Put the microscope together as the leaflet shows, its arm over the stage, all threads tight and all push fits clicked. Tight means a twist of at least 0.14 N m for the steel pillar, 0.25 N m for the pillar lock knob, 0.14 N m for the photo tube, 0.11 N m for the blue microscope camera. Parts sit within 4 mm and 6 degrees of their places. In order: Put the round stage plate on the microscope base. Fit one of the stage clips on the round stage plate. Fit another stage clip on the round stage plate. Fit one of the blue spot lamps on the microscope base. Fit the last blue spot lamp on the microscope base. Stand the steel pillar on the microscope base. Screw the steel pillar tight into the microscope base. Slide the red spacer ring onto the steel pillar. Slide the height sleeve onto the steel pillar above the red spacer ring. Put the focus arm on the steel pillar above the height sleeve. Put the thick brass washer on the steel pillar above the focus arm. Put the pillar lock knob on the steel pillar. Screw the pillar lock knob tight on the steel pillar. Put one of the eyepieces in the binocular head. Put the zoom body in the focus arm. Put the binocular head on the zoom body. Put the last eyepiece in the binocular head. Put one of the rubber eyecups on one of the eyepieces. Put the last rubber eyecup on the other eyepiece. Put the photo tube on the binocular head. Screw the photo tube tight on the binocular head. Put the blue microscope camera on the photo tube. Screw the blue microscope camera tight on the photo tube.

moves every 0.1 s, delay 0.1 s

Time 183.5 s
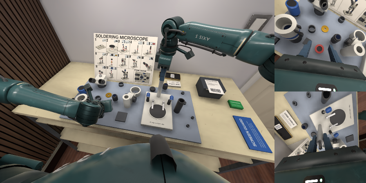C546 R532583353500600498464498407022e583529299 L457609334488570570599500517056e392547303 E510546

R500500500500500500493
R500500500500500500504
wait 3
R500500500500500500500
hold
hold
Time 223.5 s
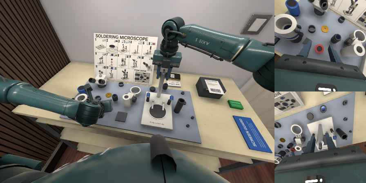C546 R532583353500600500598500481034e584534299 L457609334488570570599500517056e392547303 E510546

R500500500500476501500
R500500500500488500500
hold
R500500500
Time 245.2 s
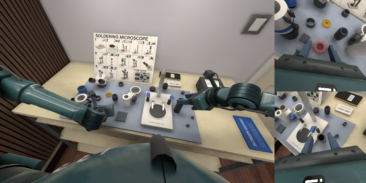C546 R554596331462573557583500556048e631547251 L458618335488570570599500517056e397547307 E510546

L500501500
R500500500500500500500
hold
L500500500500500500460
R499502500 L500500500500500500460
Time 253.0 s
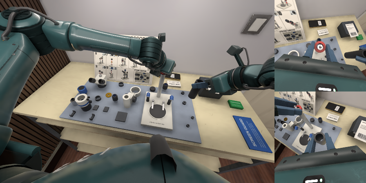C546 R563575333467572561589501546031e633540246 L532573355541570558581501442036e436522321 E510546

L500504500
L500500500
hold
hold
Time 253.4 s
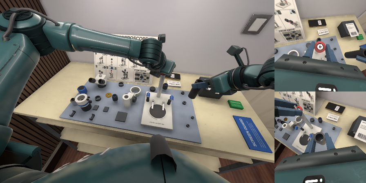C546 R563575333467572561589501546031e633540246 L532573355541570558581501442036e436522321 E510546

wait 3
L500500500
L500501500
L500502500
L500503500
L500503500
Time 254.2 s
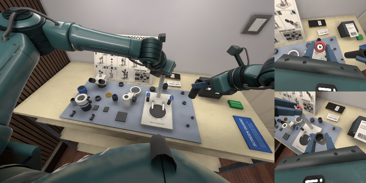C546 R563575333467572561589501546031e633540246 L532573355541570558581501442036e436522322 E510546

L500503500
hold
L500502500
L500503500
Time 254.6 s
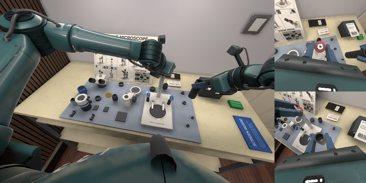C546 R563575333467572561589501546031e633540246 L532574355541570558581501442036e436523322 E510546

L500503500
L500503500
hold
L500502500
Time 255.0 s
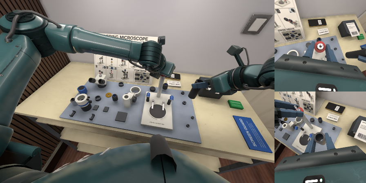C546 R563575333467572561589501546031e633540246 L532576355541570558581501442036e436523322 E510546

L500502500
L500503500
L500502500
L500502500
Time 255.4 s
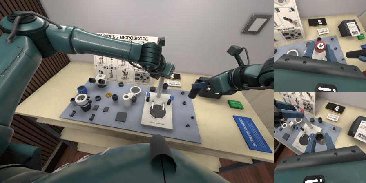C546 R563575333467572561589501546031e633540246 L532577355541570558581501442036e436524322 E510546

hold
hold
hold
L500501500
L500503500
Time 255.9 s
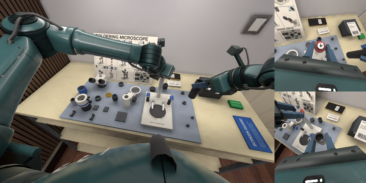C546 R563575333467572561589501546031e633540246 L532577355541570558581501442036e436524322 E510546

L500505500
L500505500
L500505500
L500506500
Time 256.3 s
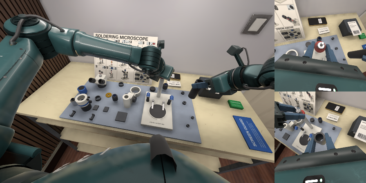C546 R563575333467572561589501546031e633540246 L532579355541570558581501442036e436525322 E510546

L500506500
L500506500
L500506500
L500505500
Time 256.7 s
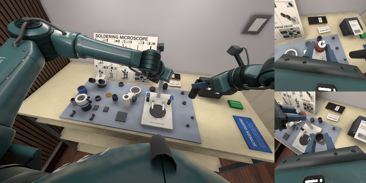C546 R563575333467572561589501546031e633540246 L532582355541570558581501442036e436527322 E510546

L500505500
L500506499
L500506499
L500506500
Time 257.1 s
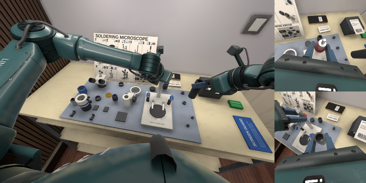C546 R563575333467572561589501546031e633540246 L532584354541570558581501442036e437528323 E510546

L500505500
L500505500
L500505500
L500506500
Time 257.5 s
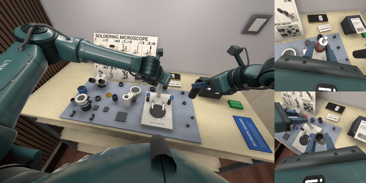C546 R563575333467572561589501546031e633540246 L532586354541570558581501442036e437529323 E510546

L499506500
L499506500
L500505500
L500506500
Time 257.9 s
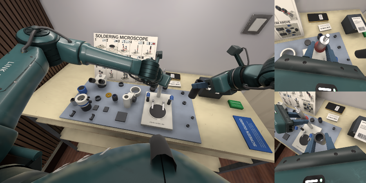C546 R563575333467572561589501546031e633540246 L532589354541570558581501442036e437531323 E510546

L500506500
L500505500
L500505500
L500506500
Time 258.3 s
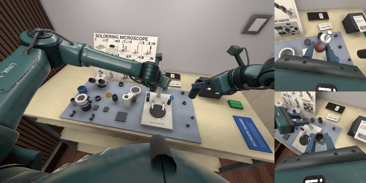C546 R563575333467572561589501546031e633540246 L532591354541570558581501442036e437532323 E510546

L499506500
L499505500
L500505500
L500506499
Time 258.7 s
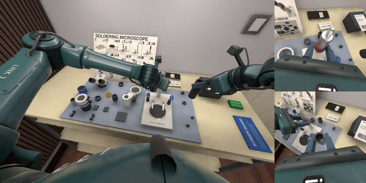C546 R563575333467572561589501546031e633540246 L532594355541570558581501442036e437534323 E510546

L500506499
L500506500
L499506500
L499505500
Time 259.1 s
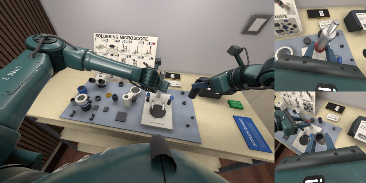C546 R563575333467572561589501546031e633540246 L532596354541570558581501442036e438536323 E510546

L499506500
L500506500
L500506500
L500505500
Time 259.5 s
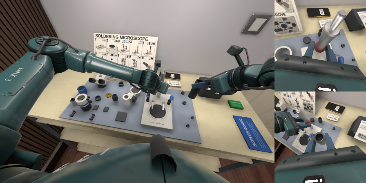C546 R563575333467572561589501546031e633540246 L532599354541570558581501442036e438537324 E510546

L500505499
L500506499
L499506500
L499506500
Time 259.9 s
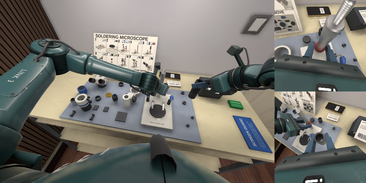C546 R563575333467572561589501546031e633540246 L532601354541570558582501442036e438539324 E510546

L500505500
L500506500
L500505499
hold
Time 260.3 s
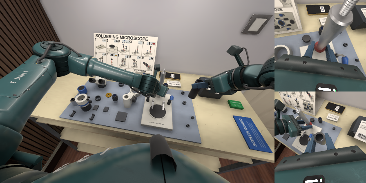C546 R563575333467572561589501546031e633540246 L532604354541570558581501442036e439540324 E510546

hold
hold
L499500500499500500514
L499500500499500500511
L500499500500500500500
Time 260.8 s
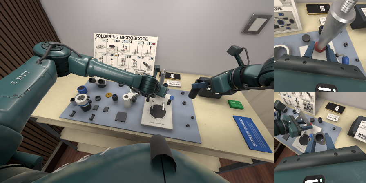C546 R563575333467572561589501546031e633540246 L532604354541571558581500442041e439541324 E510546

hold
hold
hold
R500498500 L498496498
R499496501 L496491495
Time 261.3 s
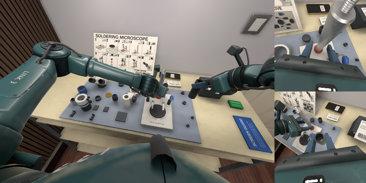C546 R563575333467572561589501546031e633540246 L532604354541571558581500442047e439541324 E510546

R498494501500499500500 L494486492
R497492501 L492483489
R497489502 L490479486
R496487503500499500500 L489477485499499500509
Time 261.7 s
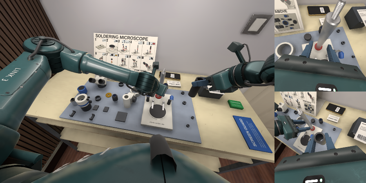C546 R562572334467572561588501547031e633539247 L529597350541570558581501442047e436537323 E510546

R496485504 L487478488498496501500
R496485503500499500500 L486483491496493501500
R495485503500499500500 L486489495495491501500
R495484503500498500500 L487493498493489502500
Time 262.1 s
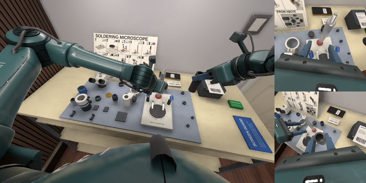C546 R560565335466572560587501549031e632538249 L523589345536573558585499448056e431531322 E510546

R496483503 L486496499492487502500
R496484503500499500500 L486497499492486502500
R495485504500499500500 L485498499493486502500
R494486506 L485498499493487502500
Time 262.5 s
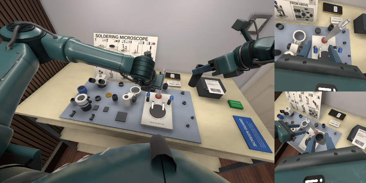C546 R558558336465572560586501550031e631536253 L517587345523580555594496466056e431528322 E510546

R494488505500499500500 L486497499492487502500
R494488505 L486496499492486502500
R493490505 L486497498493486502500
R491492506500499500500 L485497498493487502500
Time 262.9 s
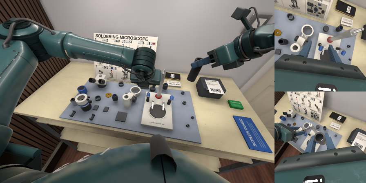C546 R555553339464572559586501551031e629534257 L511586344510587549599496486056e431527322 E510546

R489493508 L485496498492487502500
R487494508 L485496498492486501500
R487495508 L486498498493486501500
R487495508e492493513 L486499498493487501500
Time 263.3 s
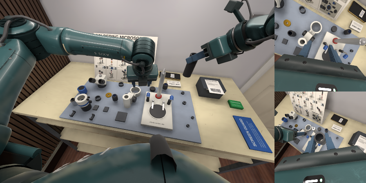C546 R550550342464572559585501552031e626532262 L504584343499592539600498507056e430526321 E510546

R487496509 L487501498493486500500
R486497509 L488504498494486499500
R487498509 L488506498494486498500
R487497508 L488506499495486497500
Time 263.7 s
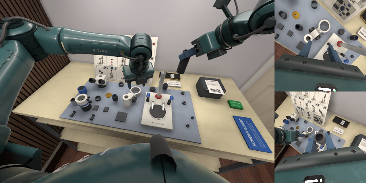C546 R545549346464572559585501552031e623530269 L499585342493595529596499527056e429527321 E510546

R487497508 L489506499495486497500
R487498509 L490507498495485498500
R488498509 L490507498495485498500
R488498509 L489507499495486497500
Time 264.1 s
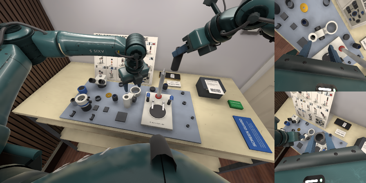C546 R539548350464572559585501552031e618529274 L494588341491598520588498548056e425529321 E510546

R487498509 L489507499495486497500
R487498509 L489507500495486497500
R490500508 L489506500495485497500
R492503506 L490506499495485497500
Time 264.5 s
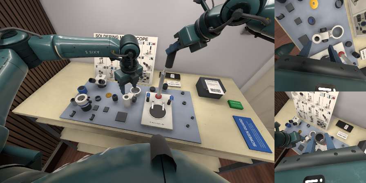C546 R534547353464572559585501552031e614528279 L490591341492599511575499566056e421532320 E510546

R494506504 L492508498496486497500
R496509503 L493508498496486497500
R497512502 L496508499497486497500e495502498
R498514500 L499508500498487497500
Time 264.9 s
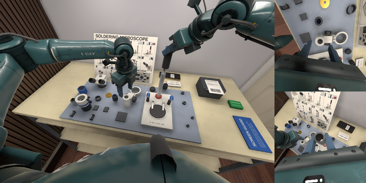C546 R531550355464572559585501552031e612529282 L486594340495600503559500581056e417535318 E510546

R500512499 L500507500498489497500
R501510500 L501506499498491498500
R501507500 L501505499499494499500
R501505500 L501504499499496499500
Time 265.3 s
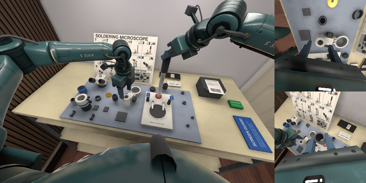C546 R531555355464572559585501552031e612531282 L486597340498600500546501589056e415536318 E510546

R500503500 L500502499500498499500
hold
R500500500
L500500500500500500500
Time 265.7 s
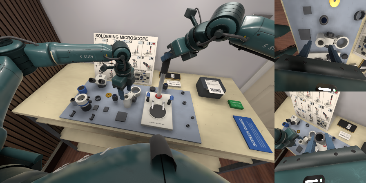C546 R531556355464572559585501552031e612532281 L486598340499600500543501590056e415536318 E510546

hold
R499500500500500499500
R498500499
hold
hold
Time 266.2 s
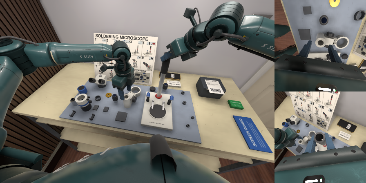C546 R531556355464573559585500552031e612531282 L486598340499600499543501590056e415536318 E510546

hold
R500501500
R500502500
R500503500
R500503500
R500503500
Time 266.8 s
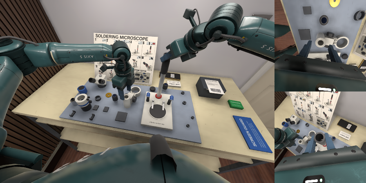C546 R531557355464573559585500552031e612532282 L486598340499600499543501590056e415536318 E510546

hold
R501502500
R501502500
R500503500
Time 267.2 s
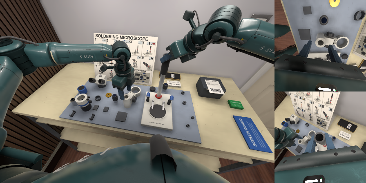C546 R531558355464573559585500552031e612532282 L486598340499600499543501590056e415536318 E510546

R500502500
R500502500
R500502500
R501502500
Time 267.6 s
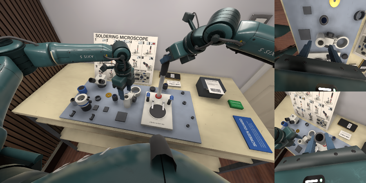C546 R531559355464573559585500552031e612533282 L486598340499600499543501590056e415536318 E510546

R501502500
R500502500
R500503500
R500503500
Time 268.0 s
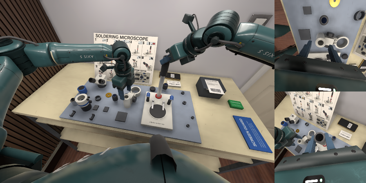C546 R531560355464572559585500552031e612533282 L486598340499600499543501590056e415536318 E510546

R501502500
R501502500
hold
hold
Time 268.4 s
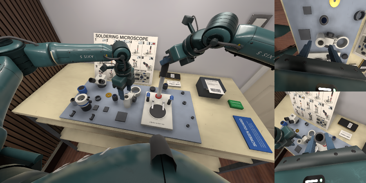C546 R531561355464572559585500552031e613534281 L486598340499600499543501590056e415536318 E510546

hold
R500501500
R500503500
R500505500
R500506500
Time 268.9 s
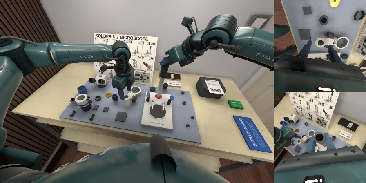C546 R531562355464573559585500552031e613534282 L486598340499600499543501590056e415536318 E510546

R500505500
R500505500
R500505500
R500505500
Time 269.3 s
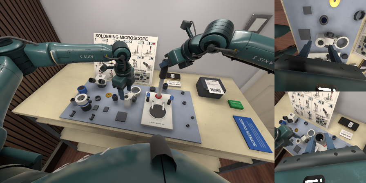C546 R531564355464573559585500552031e613535282 L486598340499600499543501590056e415536318 E510546

R500505500
R500505500
R500505500
R500505500
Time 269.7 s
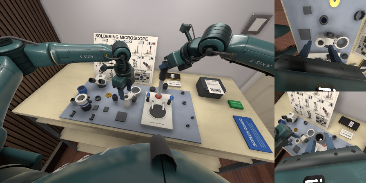C546 R531567355464573559585500552031e613536281 L486598340499600499543501590056e415536318 E510546

R500505500
R500505499
R500505499
R501505500501500500500
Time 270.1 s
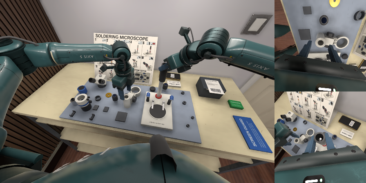C546 R531569355464572559585500552031e613537281 L486598340499600499543501590056e415536318 E510546

R501505500
R500505500
R500505500
R500505500
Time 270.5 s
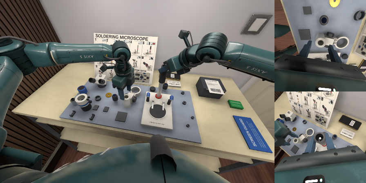C546 R531571355464572559585500552031e613539281 L486598340499600499543501590056e415536318 E510546

R500505500
R500505500
R501505500
R501505500
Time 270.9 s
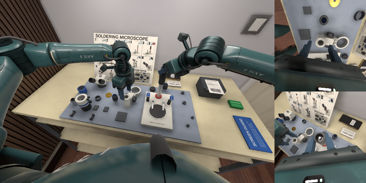C546 R531573355464572559585499552031e613540281 L486598340499600499543501590056e415536318 E510546

R500505500
R500505500
R500505500
R500505500
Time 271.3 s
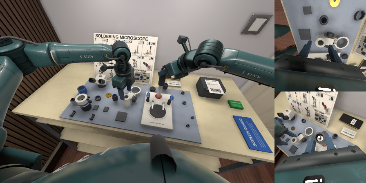C546 R531575355464572559585500552031e613541281 L486598340499600499543501590056e415536318 E510546

R501505500
R501505500
R501505500
R500506500
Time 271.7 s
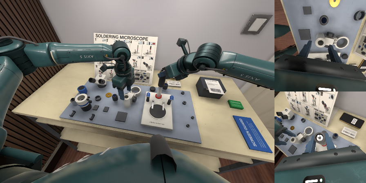C546 R531578355464572559585500552031e614542281 L486598340499600499543501590056e415536318 E510546

R500505500500500499500
R500505500
R501505500
R501505500
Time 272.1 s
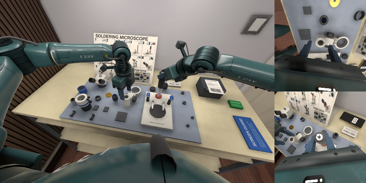C546 R531580355464572559585499552031e613543281 L486598340499600499543501590056e415536318 E510546

R501505500
R501505500
R501505500
R501506500
